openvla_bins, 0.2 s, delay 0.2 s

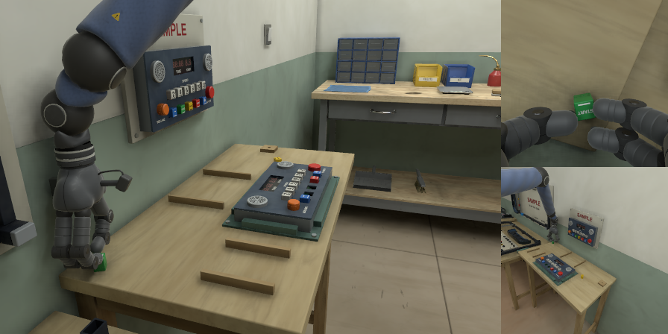R -283 163 681, 3 95 30, -4 30 -95, 11, tips 0 -18 158, 15 17 160, -15 14 159. Base. Camera 404, -2 -94 -34

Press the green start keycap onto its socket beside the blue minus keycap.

129 112 124 128 130 128 0 128 128 128 128 128 128 128 128 128 128 128 128
